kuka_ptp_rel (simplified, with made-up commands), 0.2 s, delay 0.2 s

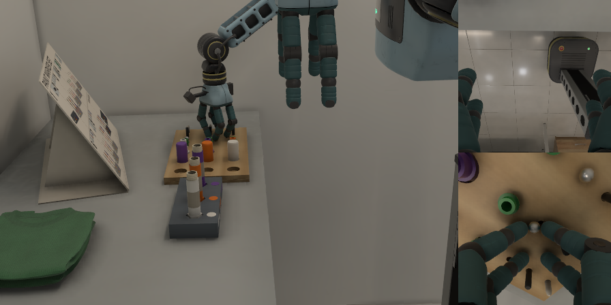R joints 74 70 -108 85 -93 57 -112, 436 -435 33, 0 0 -100, 64 -77 0, 12, tips 19 -14 130, 19 14 131, -19 14 130, -19 -14 131. L joints 114 97 -83 132 -70 115 -51, 292 361 377, 0 0 -100, 0 -100 0, 112, tips 19 66 131, 19 -66 131, -19 -66 131, -19 66 131. Torso joints 792. Base. Camera 362 1048 560, 3 -93 -37, -100 -2 -4

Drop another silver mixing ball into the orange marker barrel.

R: GRIP(11.6)
R: SET_thumb({thumb_x 0.0, thumb_y -2.7, thumb_z 0.1})
R: SET_index({index_x 0.0, index_y 3.7, index_z 0.1})
R: SET_middle({middle_x 0.0, middle_y -2.8, middle_z 0.0})
R: SET_ring({ring_x 0.0, ring_y 3.3, ring_z 0.0})
